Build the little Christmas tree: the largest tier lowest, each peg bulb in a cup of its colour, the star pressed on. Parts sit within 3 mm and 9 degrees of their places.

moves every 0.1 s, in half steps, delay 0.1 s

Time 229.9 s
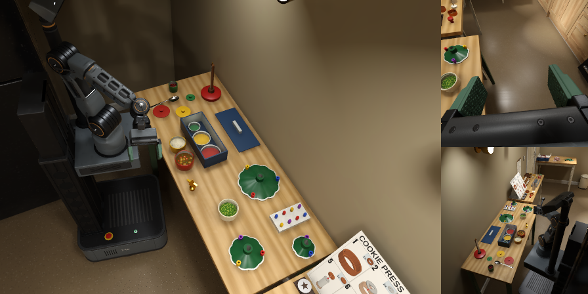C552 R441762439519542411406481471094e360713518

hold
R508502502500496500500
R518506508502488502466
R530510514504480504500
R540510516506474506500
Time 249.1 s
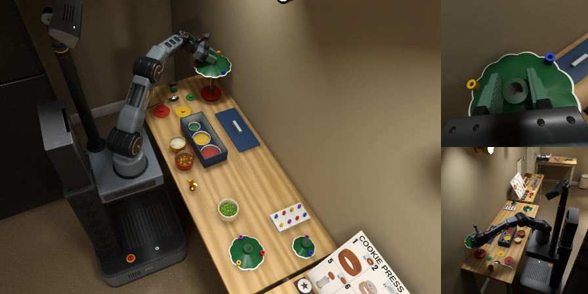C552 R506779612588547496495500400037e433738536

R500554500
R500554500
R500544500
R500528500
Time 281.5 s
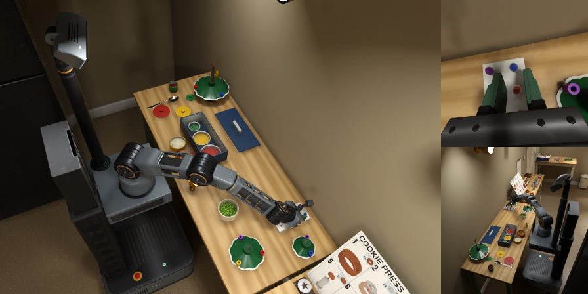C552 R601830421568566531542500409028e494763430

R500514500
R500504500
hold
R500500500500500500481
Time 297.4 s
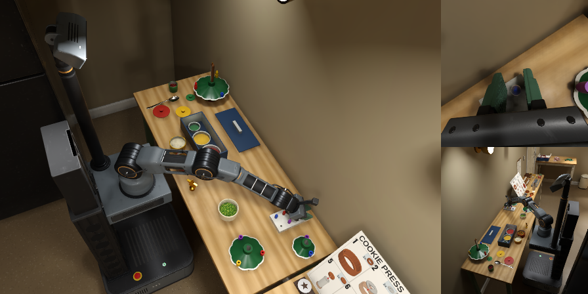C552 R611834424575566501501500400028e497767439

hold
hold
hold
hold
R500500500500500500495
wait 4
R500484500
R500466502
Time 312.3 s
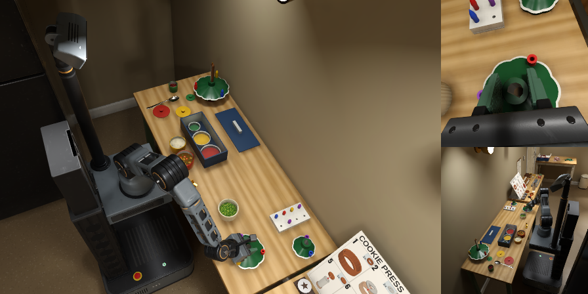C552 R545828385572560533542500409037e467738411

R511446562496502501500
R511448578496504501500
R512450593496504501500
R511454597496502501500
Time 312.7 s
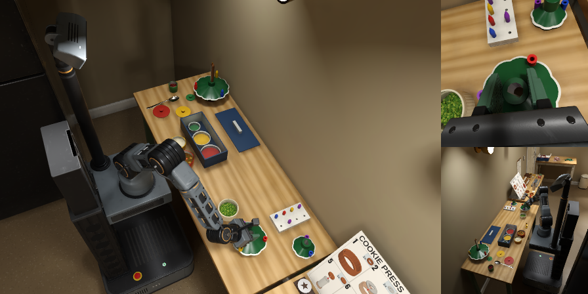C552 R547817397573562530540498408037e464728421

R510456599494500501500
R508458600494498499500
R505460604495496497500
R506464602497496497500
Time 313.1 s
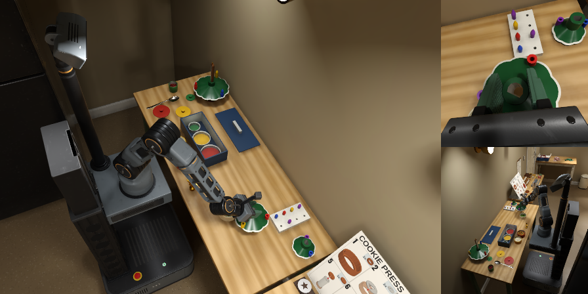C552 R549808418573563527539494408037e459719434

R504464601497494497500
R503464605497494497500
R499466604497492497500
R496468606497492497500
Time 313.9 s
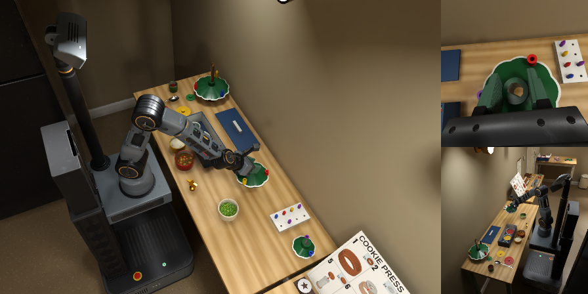C552 R549794462573561530547487413037e447712452

R484472605499490496500
R480474606501488496500
R476474605500488498500
R474474605500490498500
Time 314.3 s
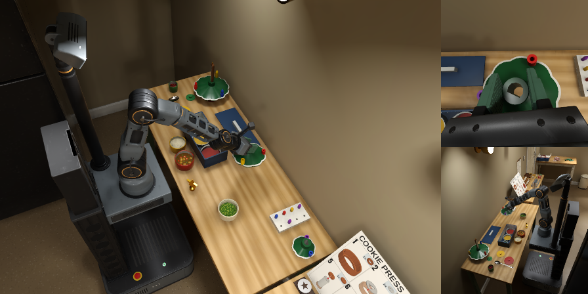C552 R546789484572559535553485416037e442710457

R472474604502490498500
R470476604502490498500
R468476604502490498500
R464476603502490498500
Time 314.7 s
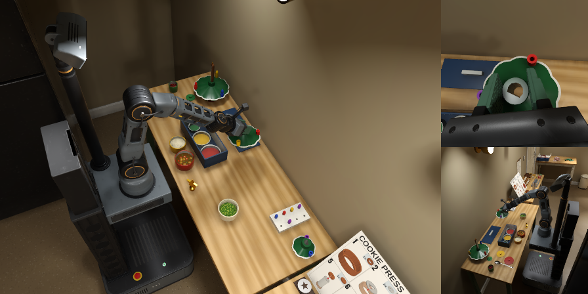C552 R540784506570558541558486420037e438710460

R460476602502490498500
R460476602504490499500
R459478601504492501500
R457480599504492501500
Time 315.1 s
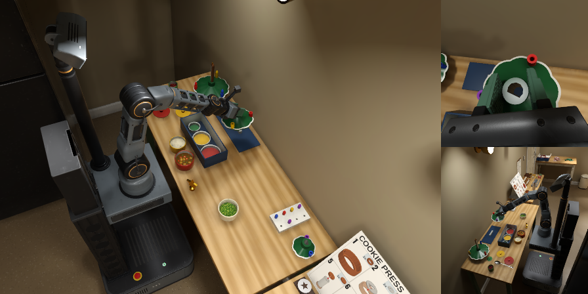C552 R533779527568557546563486424037e437710463

R453480598503494503500
R451480598503494505500
R449478599503494505500
R449480597503496505500
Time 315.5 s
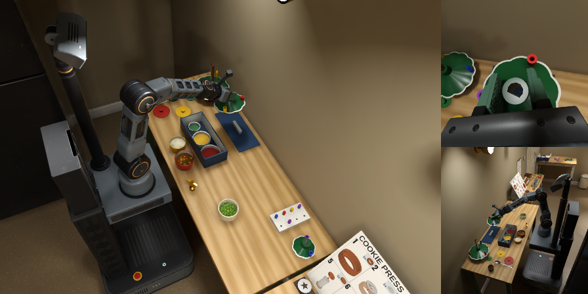C552 R523775548565557550567490426037e437710468

R450480595505498505500
R448482593505498507500
R449482589505500507500
R450486585505502507500
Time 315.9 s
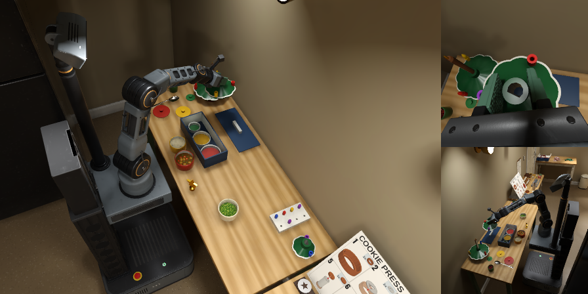C552 R512771568561558553568494427037e437712476

R456488574505502507500
R464490558503500507500
R480494532
hold
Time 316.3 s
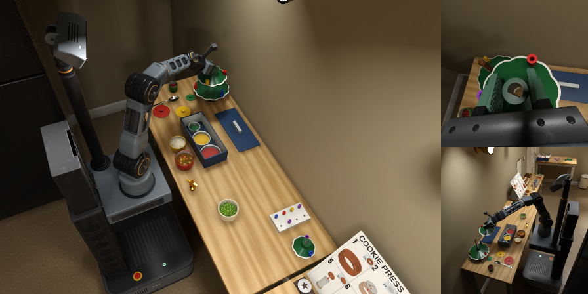C552 R503768583559560554568500426037e438715484

hold
hold
hold
hold
R500498498
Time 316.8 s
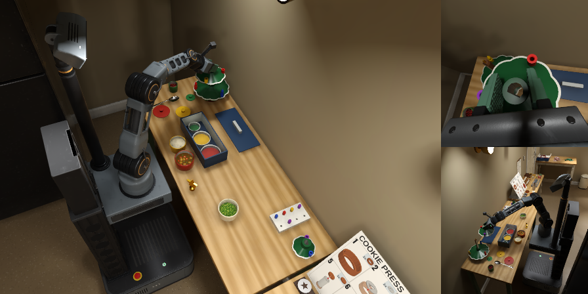C552 R503768585559560554568500427037e438716485

hold
R500498498
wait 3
R502498525
R506498555
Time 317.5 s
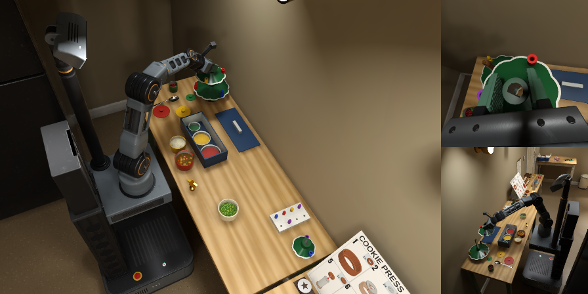C552 R503768585559560554568500426037e438715484

R508500582
R508500590
R506502592502500500500
R505506585
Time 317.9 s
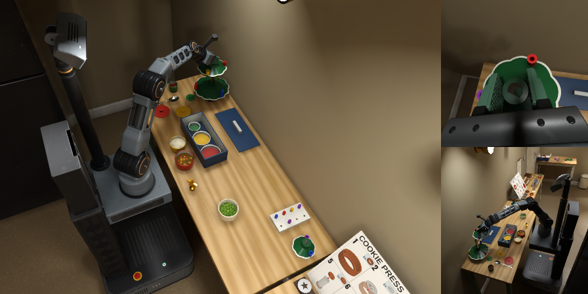C552 R504768601558561554568500426037e441723496

R503514566
R502520546
R501528525
R500530510
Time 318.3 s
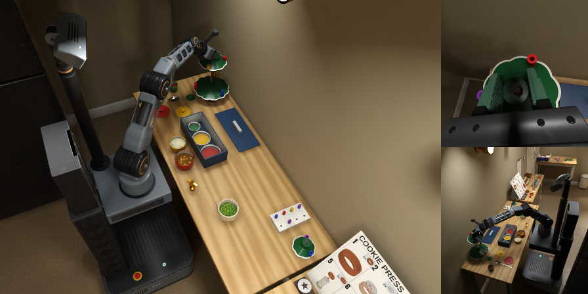C552 R505772614558561554568501426037e445734508

R500528502
R500522500
R500512500
hold
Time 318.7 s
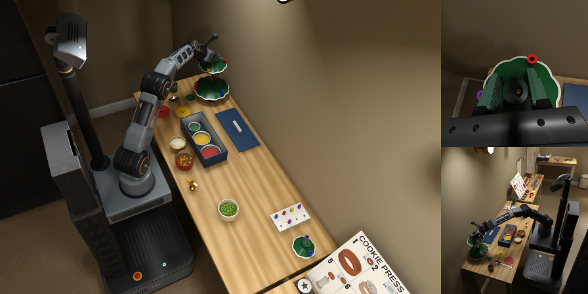C552 R505777615558561554568500426037e445736510

hold
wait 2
R500514500
R502530500
R502550500
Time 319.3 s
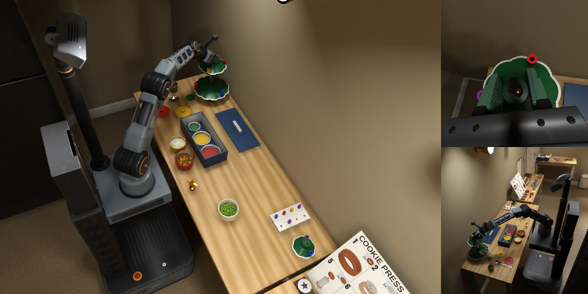C552 R505780615558561554568501426037e445736510

R502560500
R502570500
R500572500
R500568500
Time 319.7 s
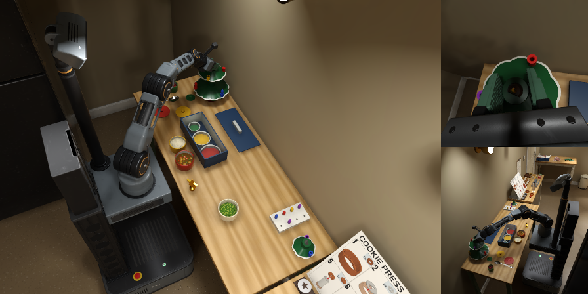C552 R505792615558560554568501426037e446738512

R500558500
R500540500
R500528500
R500514500
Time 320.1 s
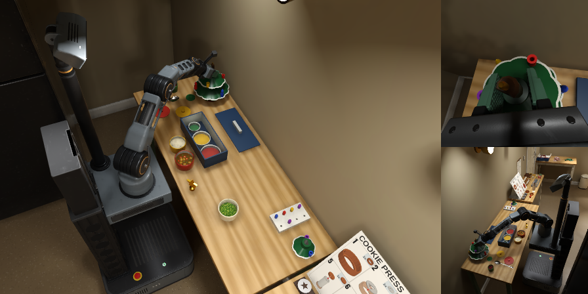C552 R505803615558560554568501426037e447742514

hold
hold
hold
R500504500500500502523
R500502498
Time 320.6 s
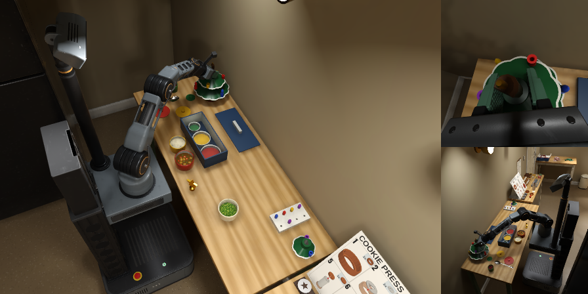C552 R505804615559560554568501426037e447742515

hold
hold
hold
R500500500
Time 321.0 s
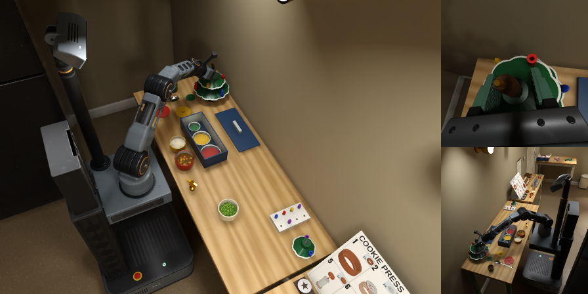C552 R505804615558561554568501426052e447742514

hold
hold
R490488490
R478474479
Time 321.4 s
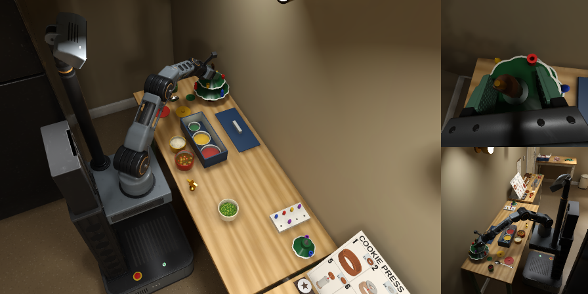C552 R505804614558561554568501426060e447742515

R471460467
R471458455
R486460444498502500500
R504468435498502498468
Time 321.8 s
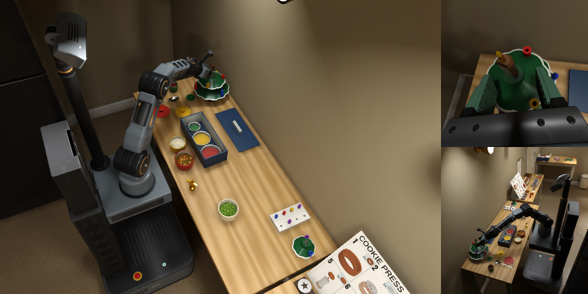C552 R500796607558560554568501426060e443734508

R532486429497502497500
R554500426
R569510423496502501500
R575516425496504501500
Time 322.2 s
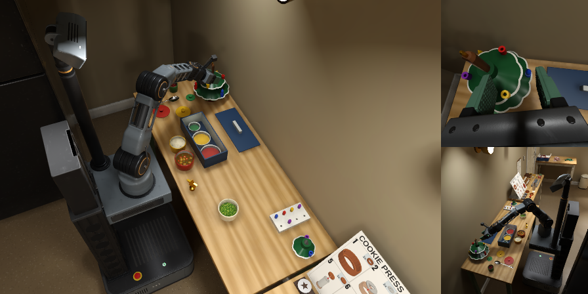C552 R507794592560561553567499426056e444726499

R577520423
R575520421498504502500
R573518420498506502500
R572518420498506502500
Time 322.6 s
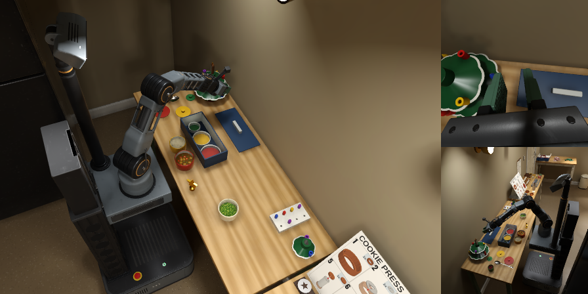C552 R523798576560562550565498424028e449723493

R572520418498506502500
R570516416500506502500
R569518415499508504500
R567518415499508504500
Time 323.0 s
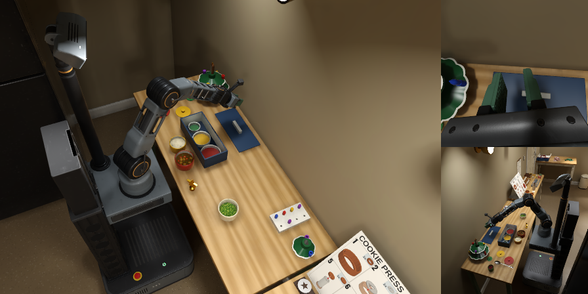C552 R538801559561564547562498421028e455723487

R565518414499508504500
R564516410499508504500
R562516409499508504500
R560516409499506504500
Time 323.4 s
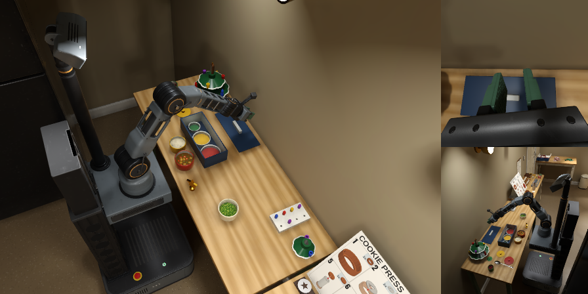C552 R551805540562566543557499418028e462724481

R558516409499506504500
R556516406499508504500
R554516406499508504500
R552516405501508504500
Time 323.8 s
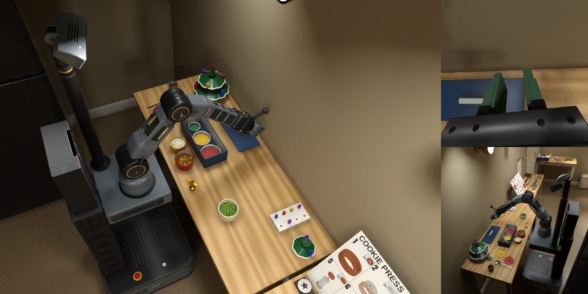C552 R563808521562567540553500415028e468725475

R549518402501508504500
R549518400499508504500
R546516404499506504500
R544516403499506504500
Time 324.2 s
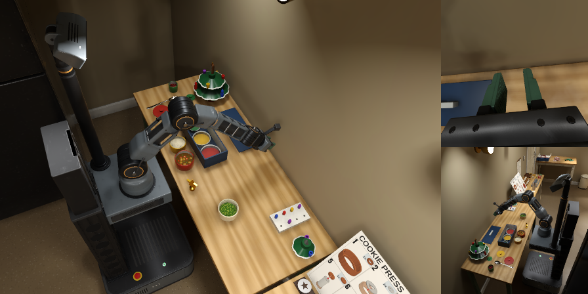C552 R573812501562569536549502413028e474728467

R543518399499506504500
R542518397499506504500
R540518398
R537518400500504502500
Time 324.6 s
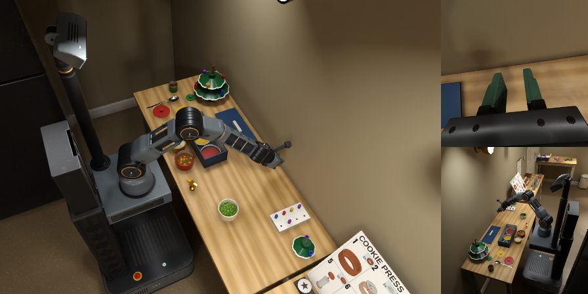C552 R582816480561571534545503411028e480733459

R536518397499504504500
R536518395497504503500
R534520397
R534520397496502501500
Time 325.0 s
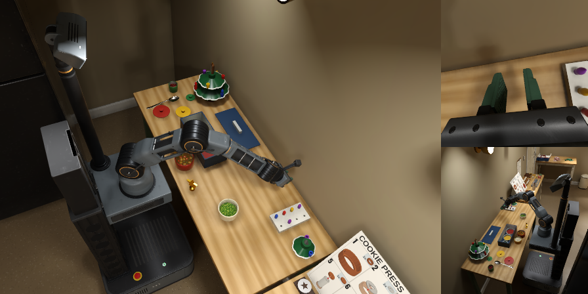C552 R590819458560573532543503410028e486740450

R531520400495502503500
R527518408495502503500
R523516419496502501500
R517512436496502499500
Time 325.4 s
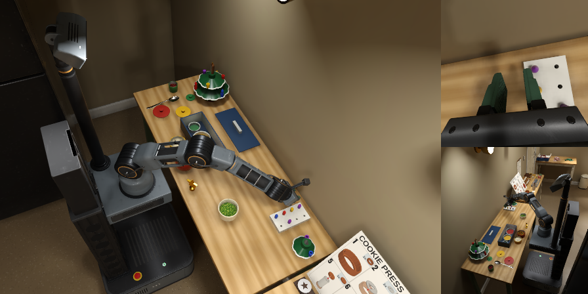C552 R596824438559575529542502409028e491749441

R508508463
R503502486498500500500
hold
hold
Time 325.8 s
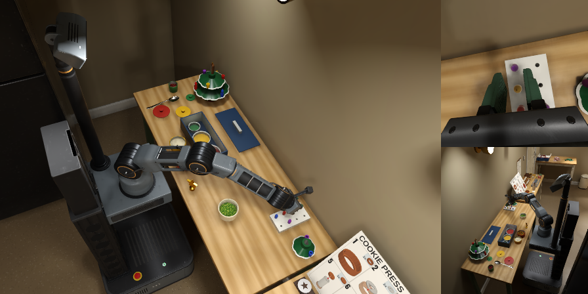C552 R597825431560575528542500409028e492754437

hold
hold
R500500502
hold
R500500502
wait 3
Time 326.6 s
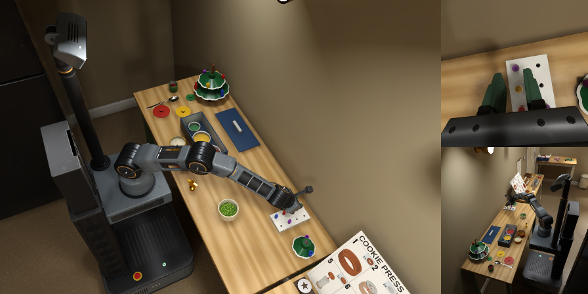C552 R597825432560575528542500409028e492754437

R500512500
R498522500
R498532500
R498532498
R498532498
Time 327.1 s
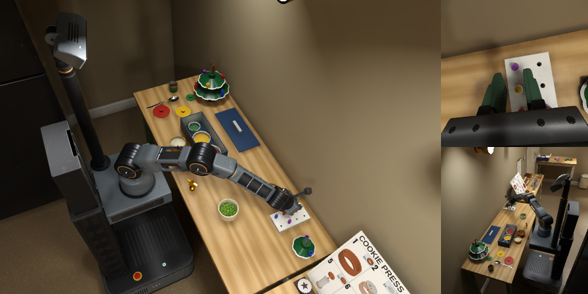C552 R597829432560575528542500409028e493755437

R500526500
R500514500
hold
hold
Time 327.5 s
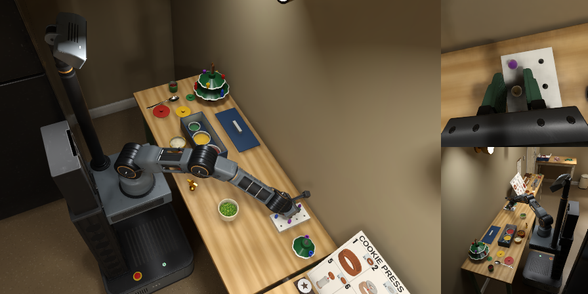C552 R597834432560575528542500409028e494758436

R500500500500500500481
hold
hold
hold
hold
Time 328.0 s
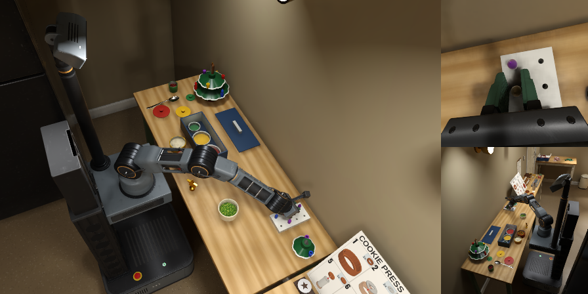C552 R597834431560575528542500409017e494758436

hold
hold
R500498500500500500495
hold
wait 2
